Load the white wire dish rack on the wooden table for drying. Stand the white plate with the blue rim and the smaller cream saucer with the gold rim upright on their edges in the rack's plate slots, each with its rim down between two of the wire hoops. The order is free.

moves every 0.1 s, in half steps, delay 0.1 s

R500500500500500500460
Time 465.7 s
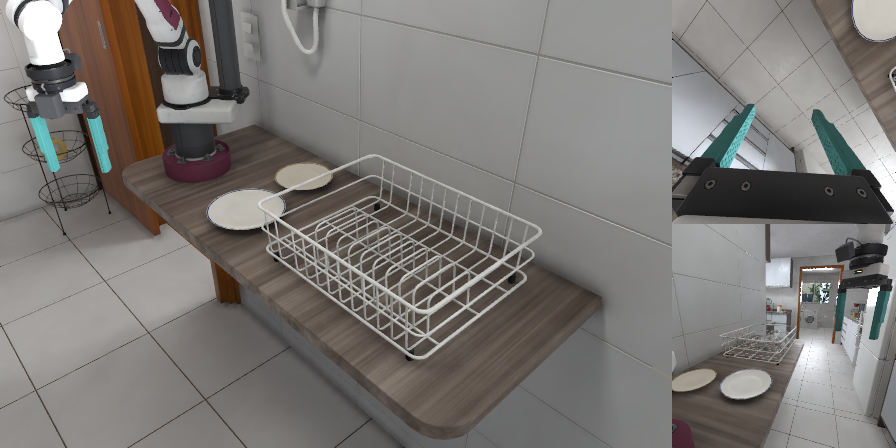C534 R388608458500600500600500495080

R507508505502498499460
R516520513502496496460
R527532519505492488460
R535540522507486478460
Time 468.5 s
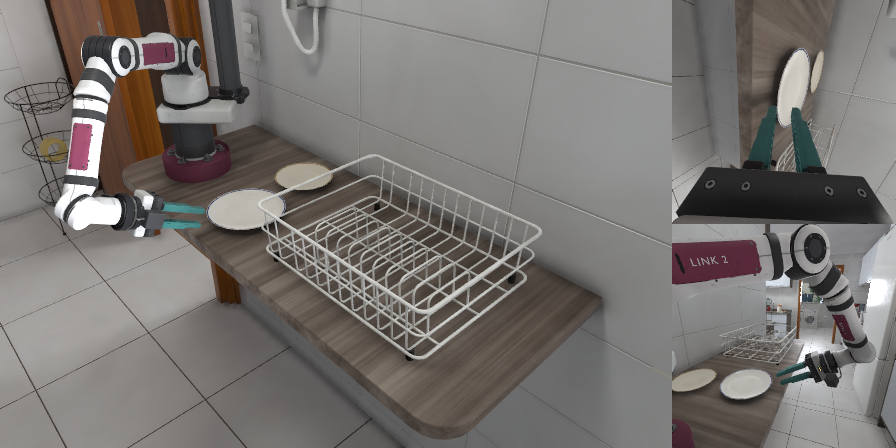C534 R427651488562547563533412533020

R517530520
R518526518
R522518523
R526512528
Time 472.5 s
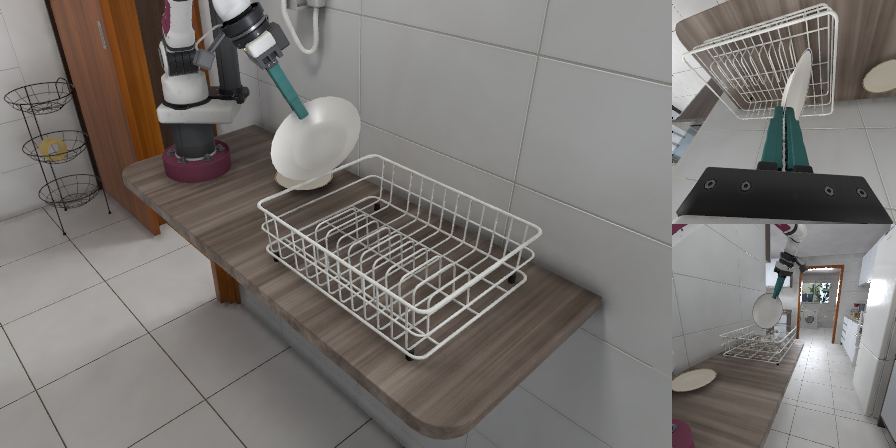C534 R487585460546588507462512592003

R573506447465480490500
R573520450467480492500
R567538455472486492500
R555550463480490496500
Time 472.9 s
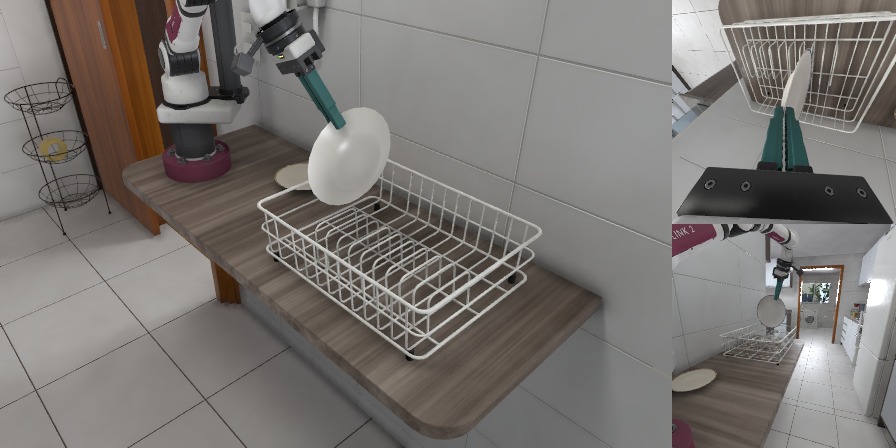C534 R502587450550586494451535580003

R534546476489494496500
R515532487
R503516495
R499506498
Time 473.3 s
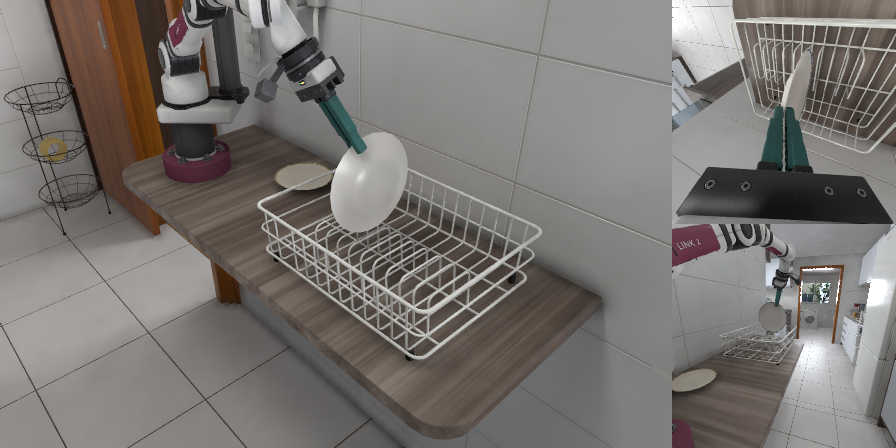C534 R508595446552585489448541575003

hold
hold
R501518502499496498500
R504540505497494500500
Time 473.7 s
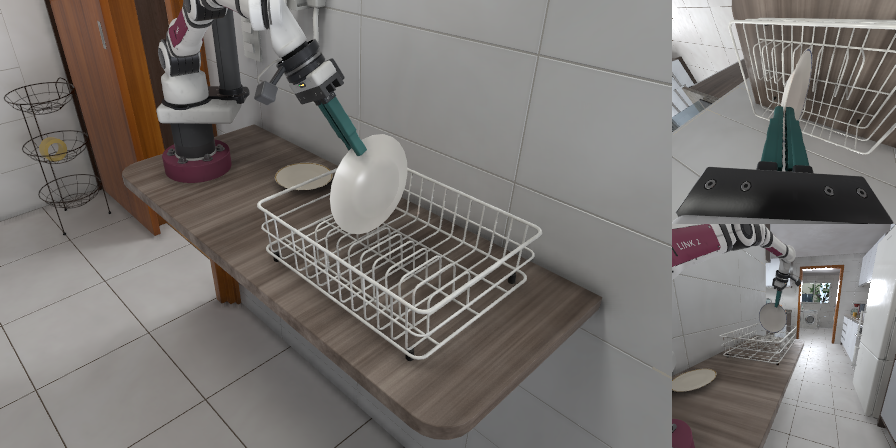C534 R508596446552585490448541575003

R503558503497494500500
R501564502
R502564499
R502560499
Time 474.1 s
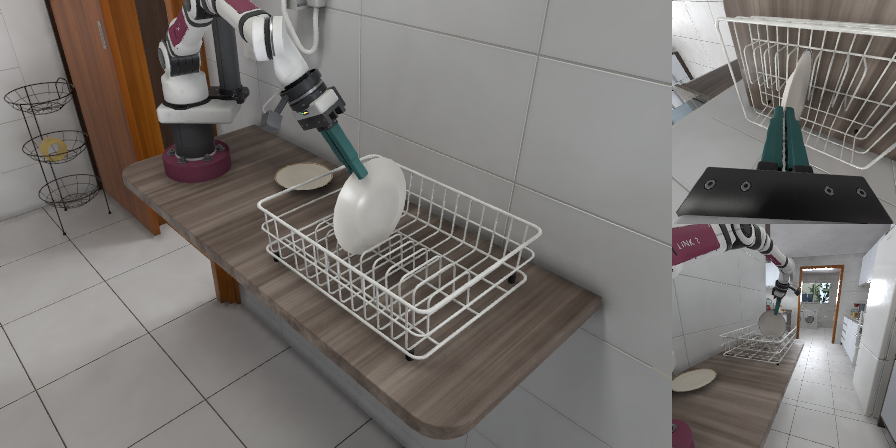C534 R509608446553584490446543573003

R502548499
R500532500
R500520500
R500512500
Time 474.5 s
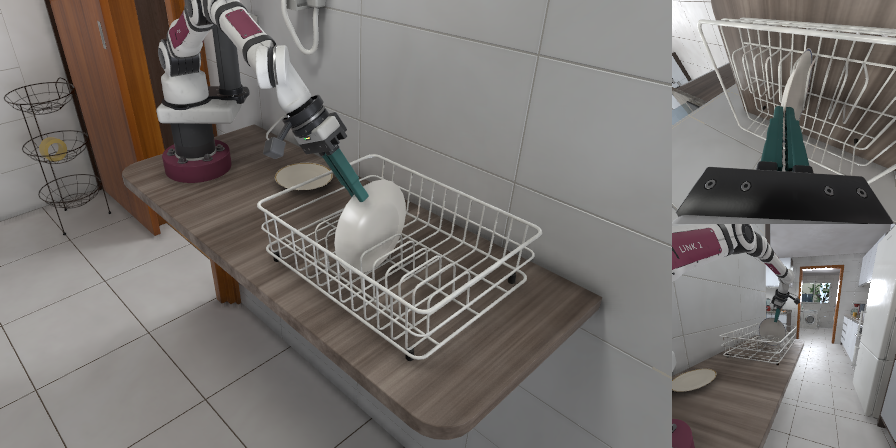C534 R509617446553584490446542573003

hold
hold
R502502499500500500517
hold
hold
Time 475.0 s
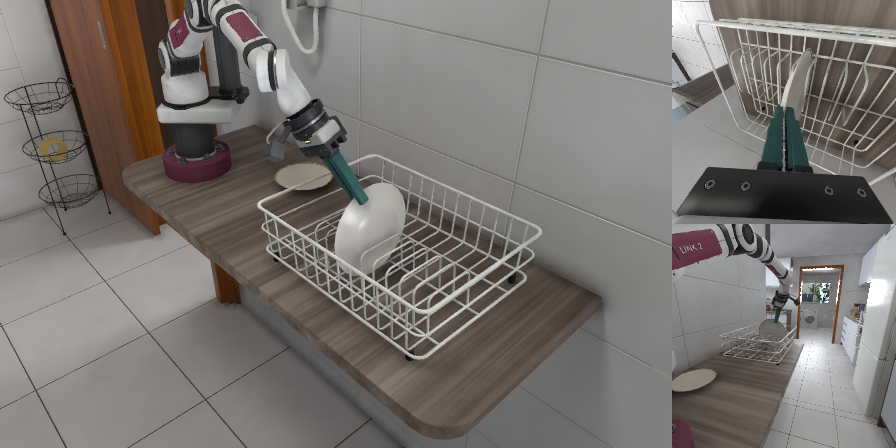C534 R509618446553584490446542573004

R500500500
hold
hold
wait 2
R490484501
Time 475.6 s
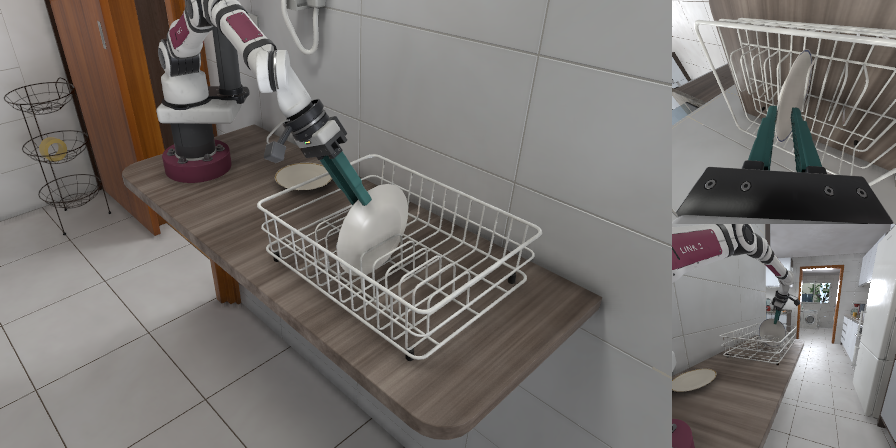C534 R509618446553584490446542573020

R478468505
R461458523504502502500
R449456539511506504500
R445468555521510506500
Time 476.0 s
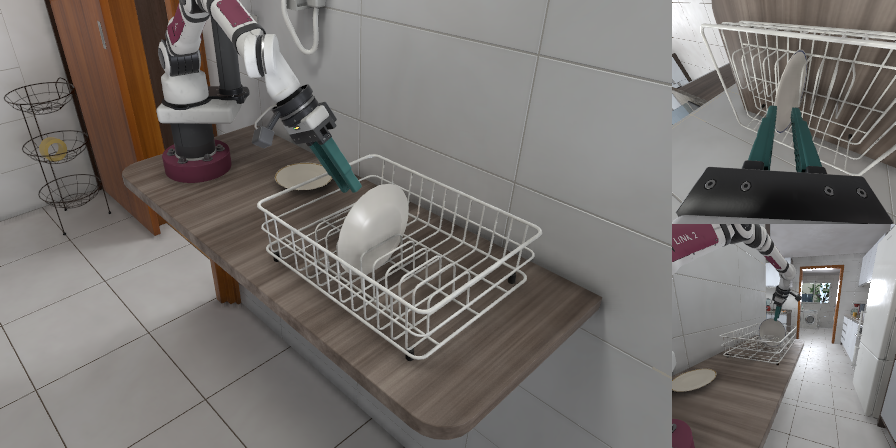C534 R504612448552585491447541574020

R445486565530514511500
R449500570536516514500
R454506569536518514500
R457512566536516514500
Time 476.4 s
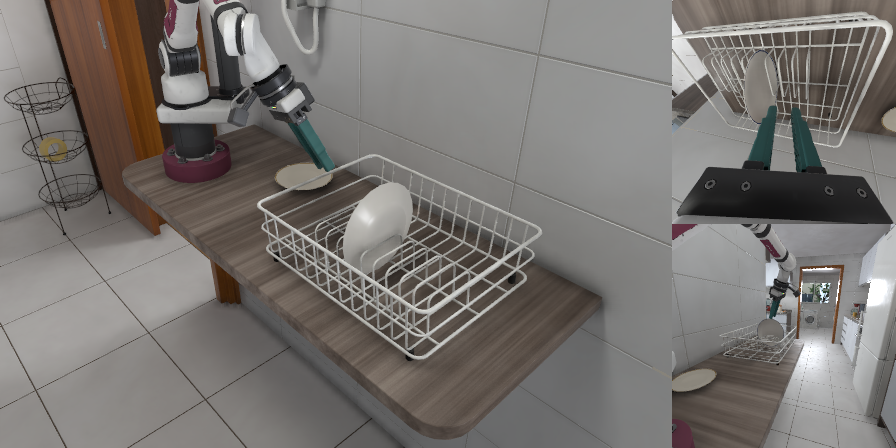C534 R493609461547588502453522586020

R458516568537516516500
R458518568537516516500
R458522568536518514500
R461526565536518514500
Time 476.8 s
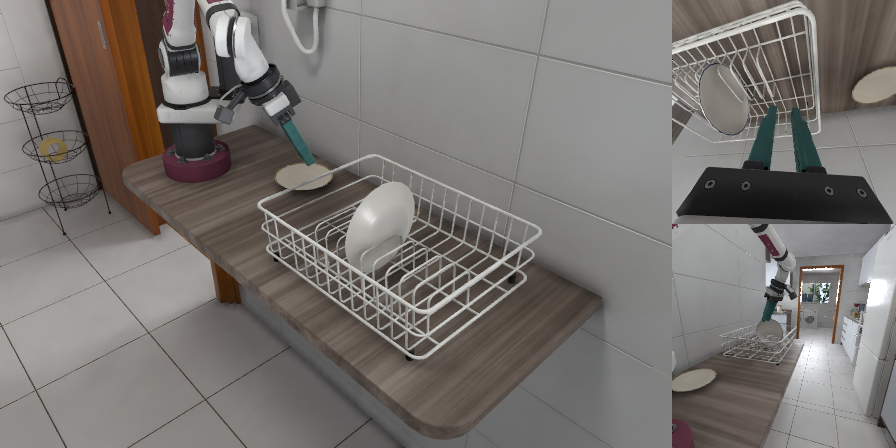C534 R484612475540590519464497593020

R464528565537518513500
R465530567537516513500
R467532566536516514500
R467534563536516514500
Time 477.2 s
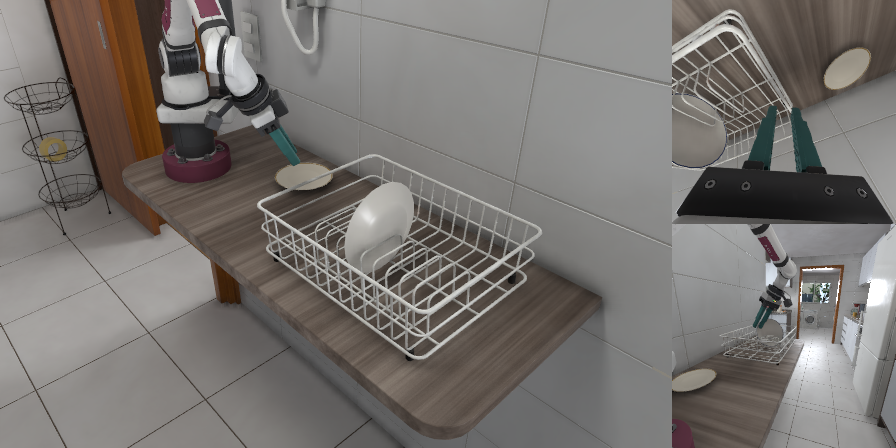C534 R478617486537587533475475593020

R468536561536518514500
R471538559536518514500
R474540559536518514500
R474542559536516514500
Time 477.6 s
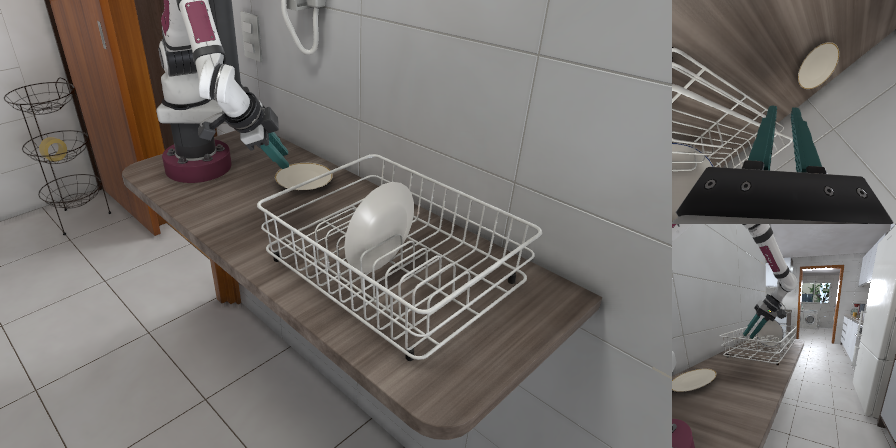C534 R471625500534579551492448585020

R477544559536516514500
R482546555535518513500
R483546554535518513500
R486548551535516513500
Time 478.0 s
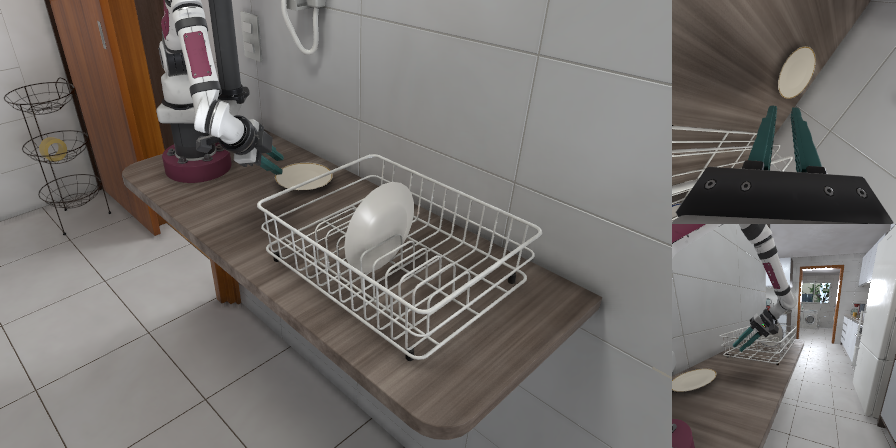C534 R467633511535569564505431572020

R489550549535516513500
R495556549529516512500
R499556545523512509500
R503546534514508507500
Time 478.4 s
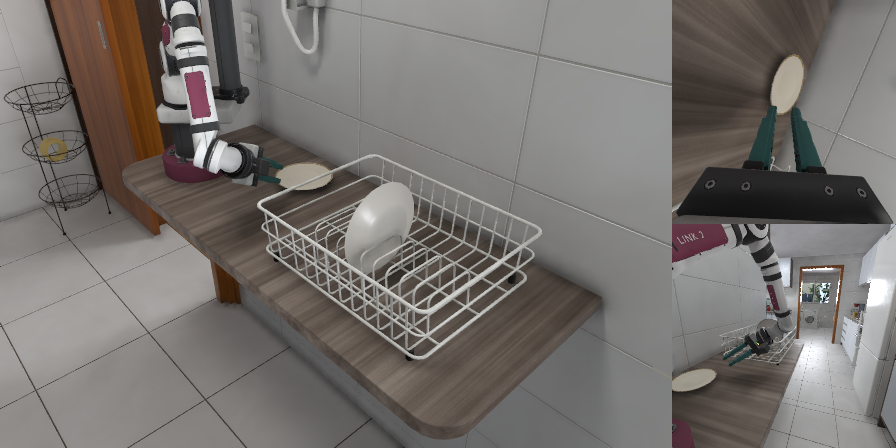C534 R465645523538554575521416550020

R505534522
R503518510
R503506503500500500500
R500500500
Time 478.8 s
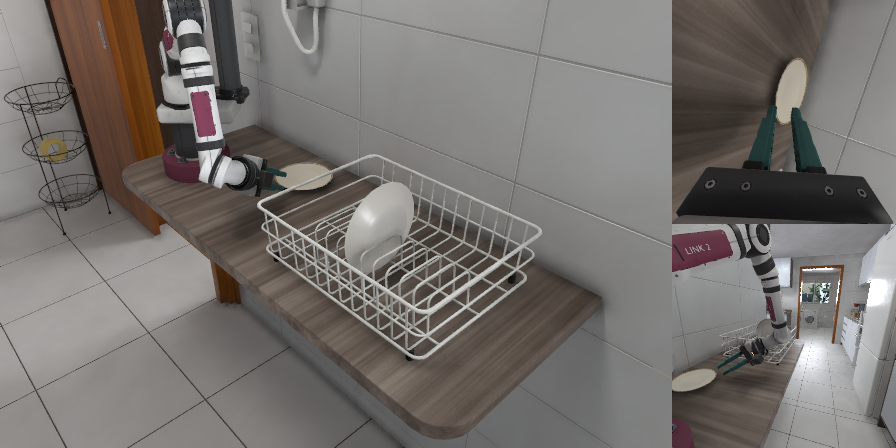C534 R466651527539551576523414546020

hold
R500502500
R505514509
R509526516
R511530522
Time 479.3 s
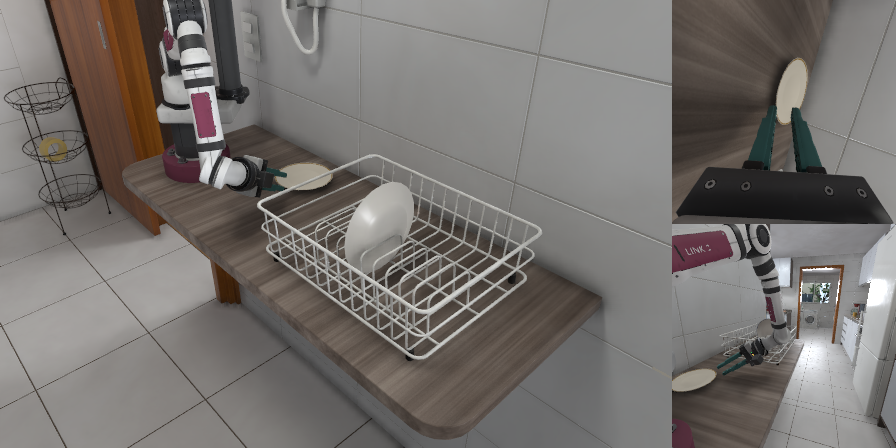C534 R466652527539551577523414546020

R511526522
R514518528
R515512529
R512506524
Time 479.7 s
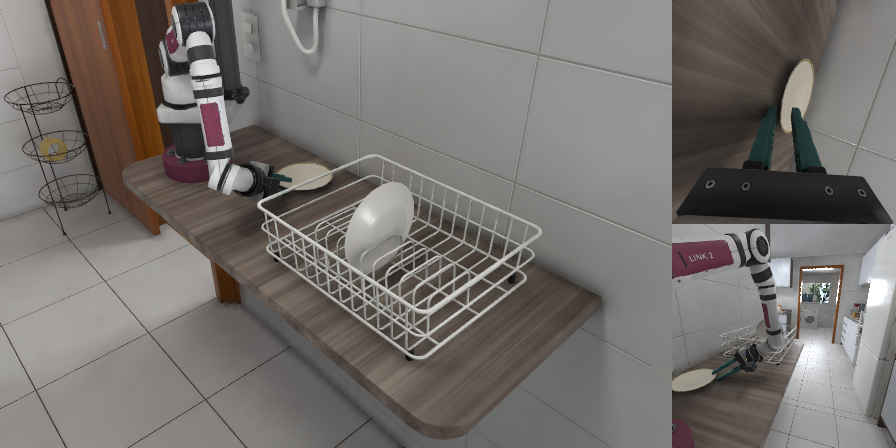C534 R468657531539551577523414545020

R507502515
R503502510500500500481
R502502506
hold
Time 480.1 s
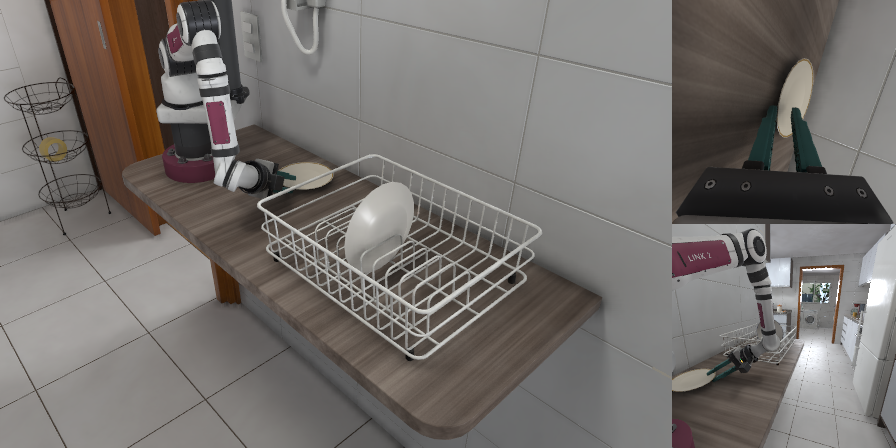C534 R471658535539552576524414546020

hold
hold
hold
hold
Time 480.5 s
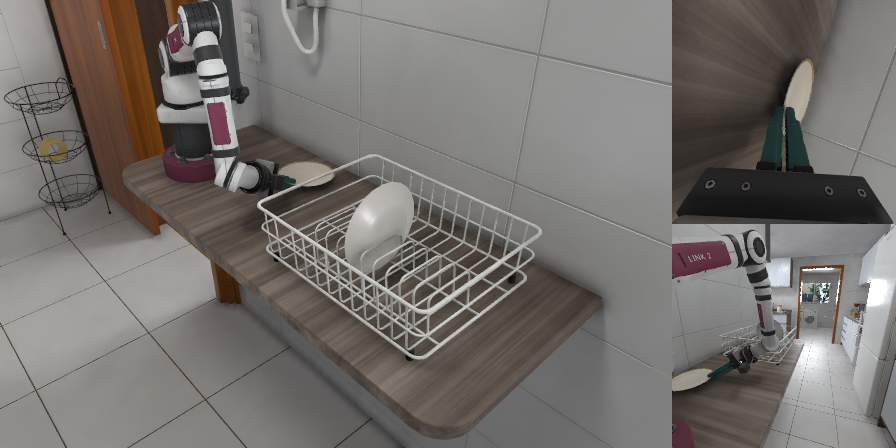C534 R471658536539551577523414545004

hold
R499486498
R500466497
R502438490490496498500
R506418482485492495500
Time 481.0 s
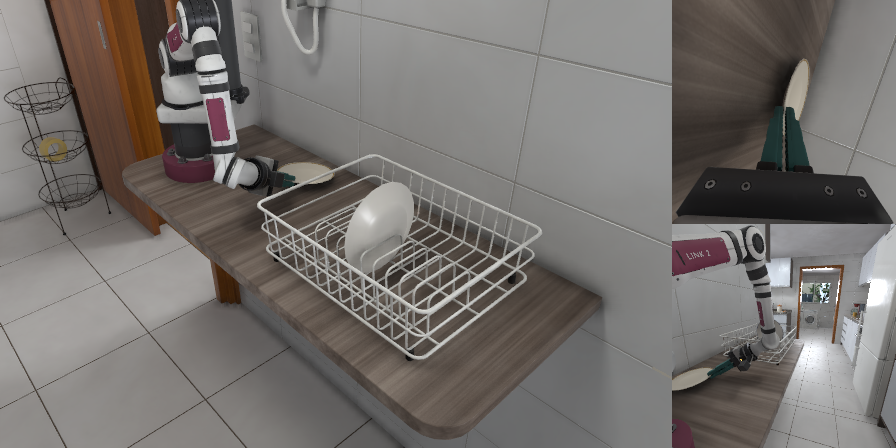C534 R471655536539552576524414546003

R506414474479488491500
R508420469474484488500
R510428465470482486500
R513430463468482488500
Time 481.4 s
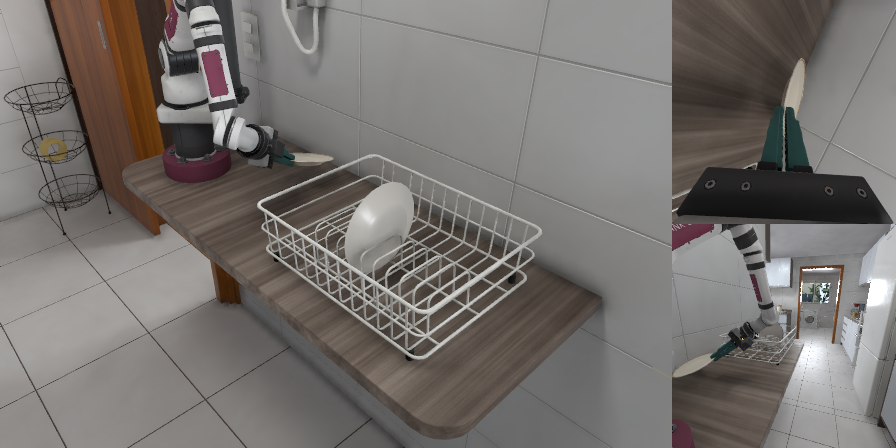C534 R472639531536561570515422560003

R514434459468482488500
R516436454468484488500
R518438450468484488500
R519440449467484486500
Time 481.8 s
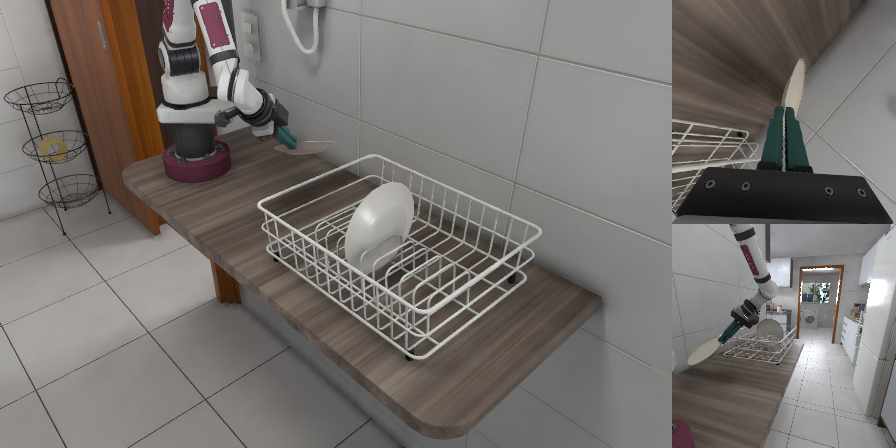C534 R474625522533574558501438578003

R520442446467482486500
R520444443467482486500
R521446442468484488500
R522448439468484488500
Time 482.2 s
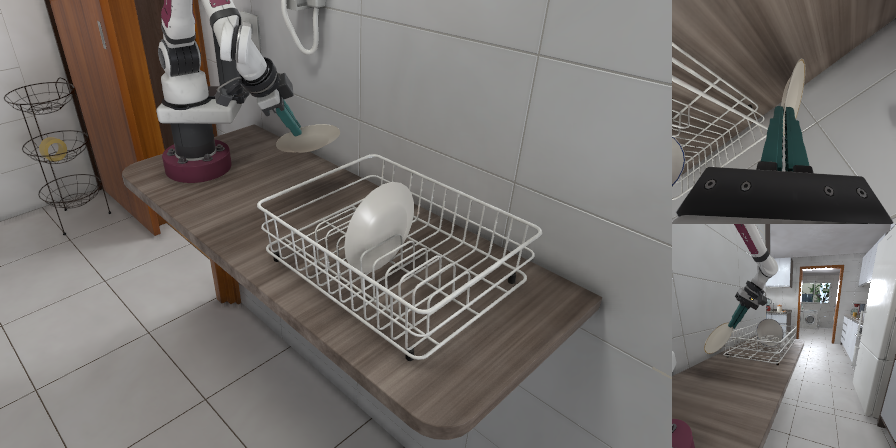C534 R478613511534583544485459590003

R525450437465484487500
R525454434465484487500
R528458431465484487500
R528462428467482486500
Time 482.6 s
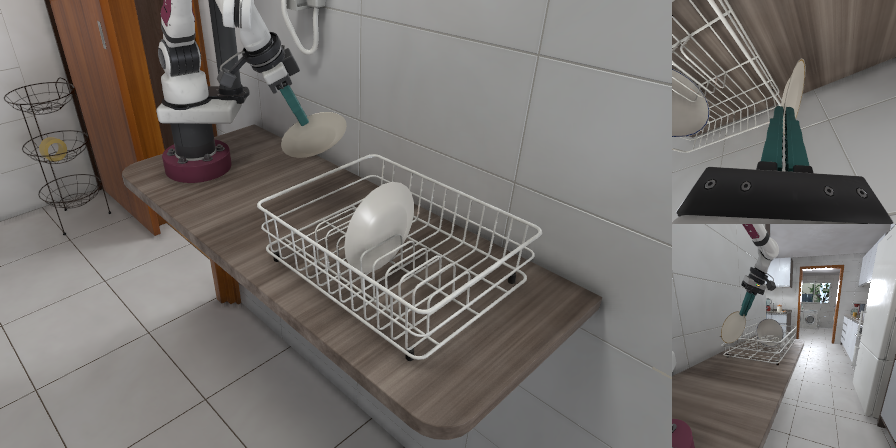C534 R483603498536589527472483594003

R528468426467482486500
R528472423467484486500
R532480420465484487500
R533488419464484486500
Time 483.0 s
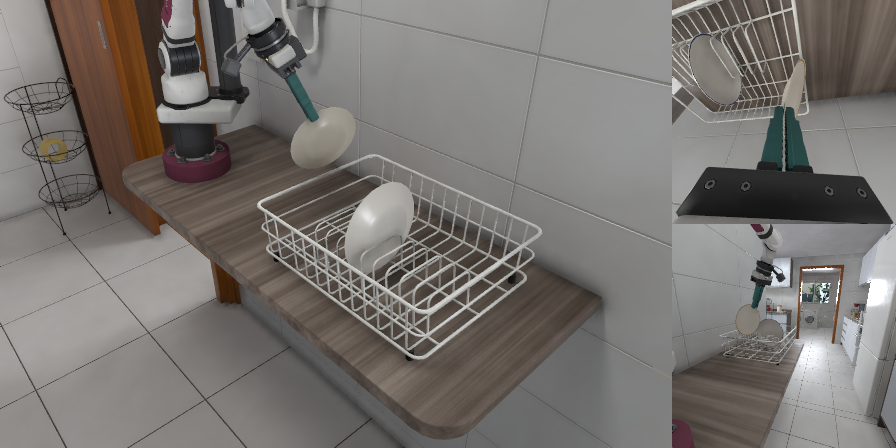C534 R489596483542590511459507591003

R533498419464484486500
R533508419467484486500
R528526426472488489500
R525538437481492493500
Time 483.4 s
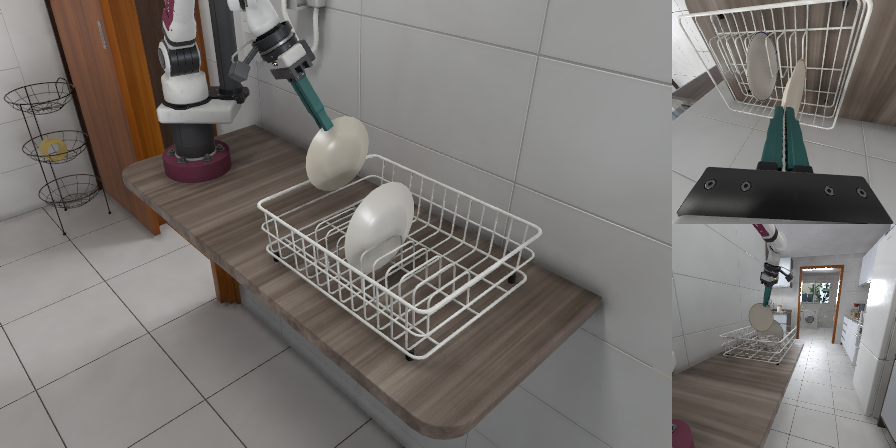C534 R496595467549587496450532581003

R516536460488496495500
R507526481
R500514494
hold
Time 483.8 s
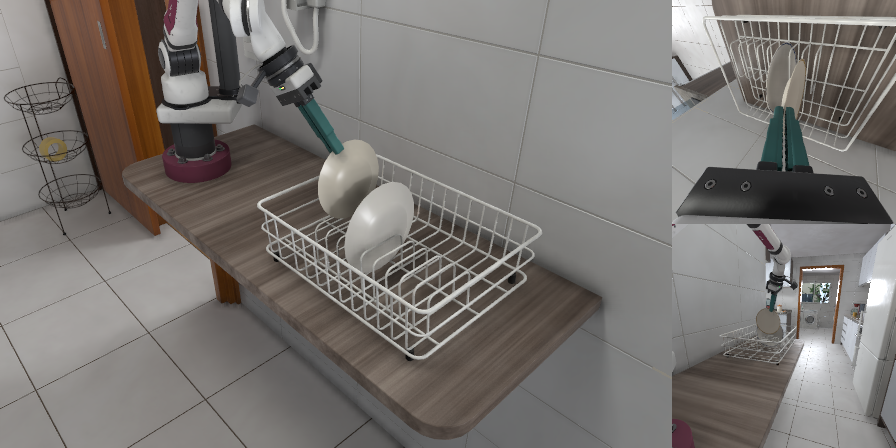C534 R499601458552585489448541575003

hold
hold
R502520499501498502500
R502540499503498503500
R502558499
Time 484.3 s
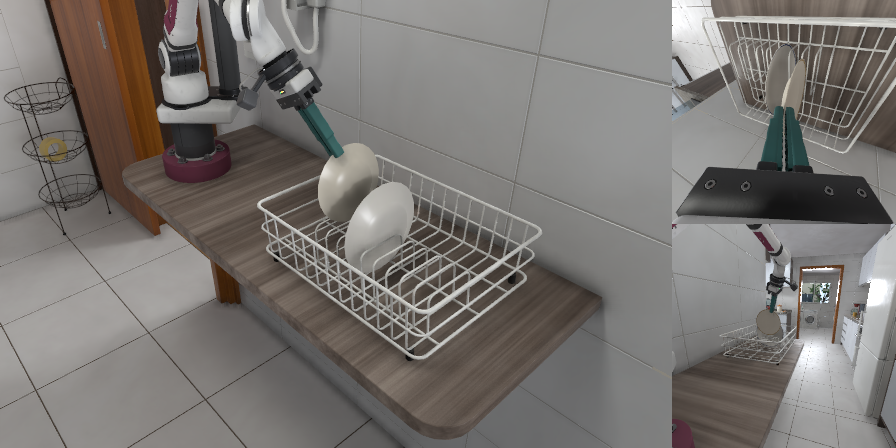C534 R499603458552585490448541575003

R502566499
R502566499
R502560499
R502546499
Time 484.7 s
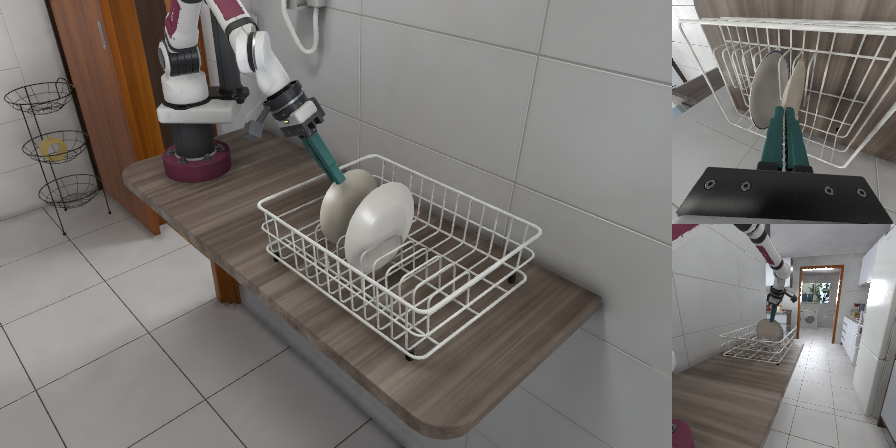C534 R500616457551585491447540575003

R502534499
R502520499
R500512500
hold
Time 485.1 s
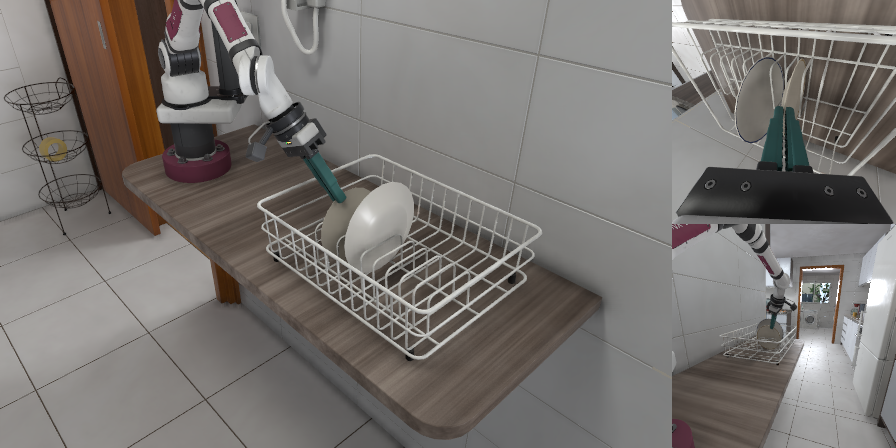C534 R500624457551585491447540575003

hold
R500504500
hold
R500500500500500500500
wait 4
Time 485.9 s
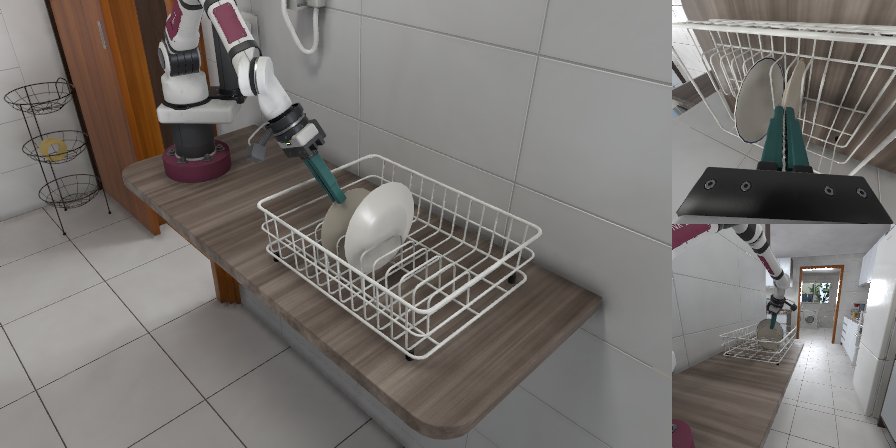C534 R500624457552585491448540575003

hold
hold
hold
R500500500500500500517
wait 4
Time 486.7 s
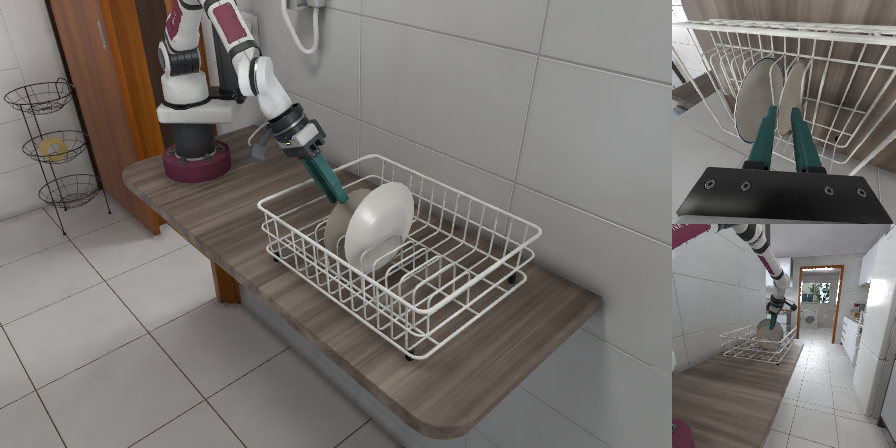C534 R500624457552585491448540575020

R493490501
R484476503
R473452505501500502500
R464424507501498502540
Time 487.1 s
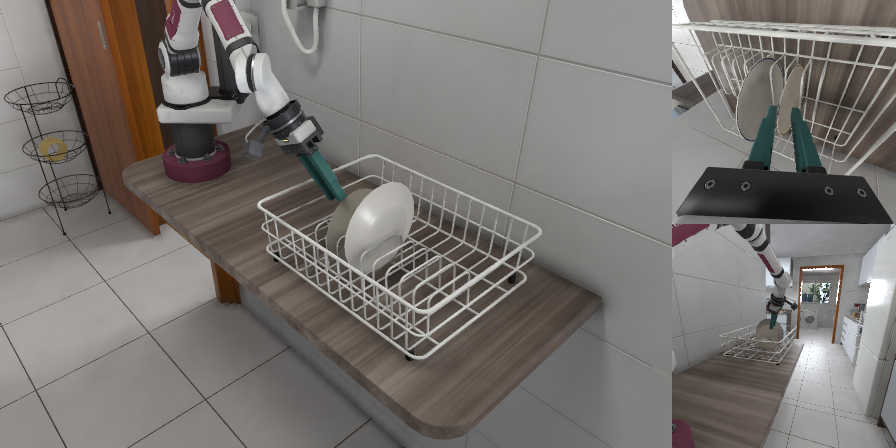C534 R498622457552585491448540575020

R460404505501498502540
R463392506500500500540
R471404506500500500540
R480430504501500502540
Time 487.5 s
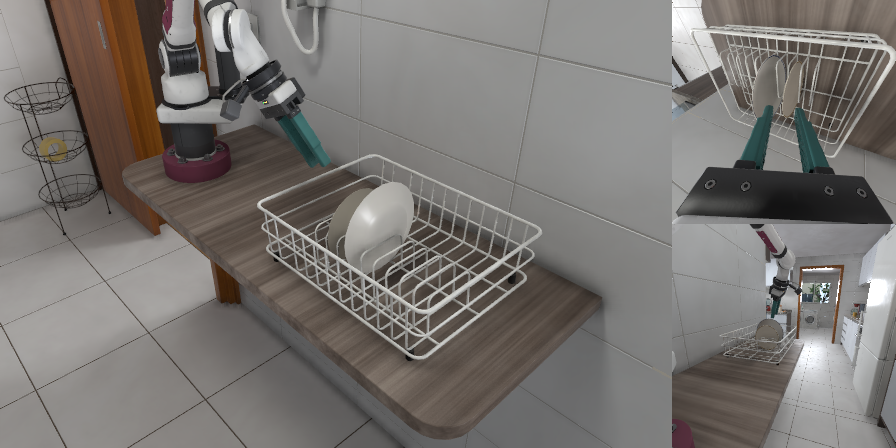C534 R491604458551585491447540575037

R489462502501500502529
R497484500
R500496500
hold
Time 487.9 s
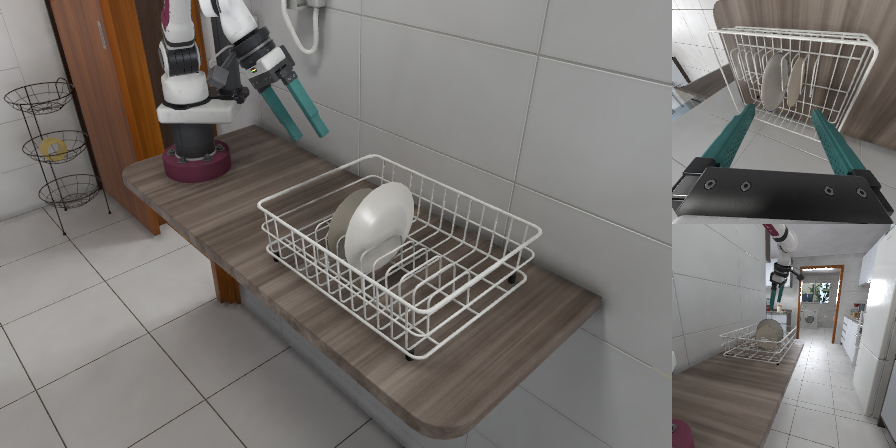C534 R488594459551586491447540575080

hold
hold
hold
hold
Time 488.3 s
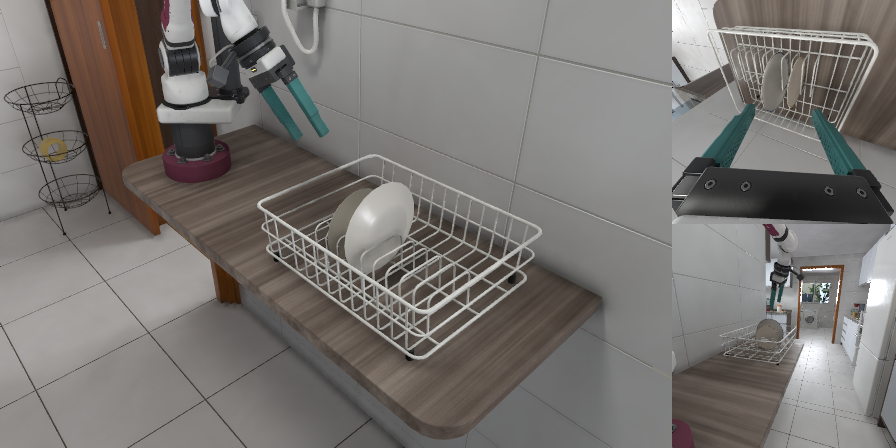C534 R488594459551586491447539575080

hold
hold
hold
hold
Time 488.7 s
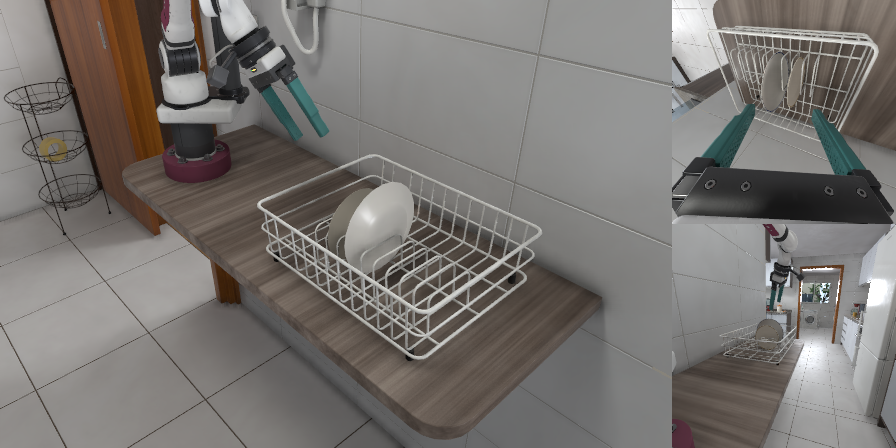C534 R488594459551586491447539575080

done
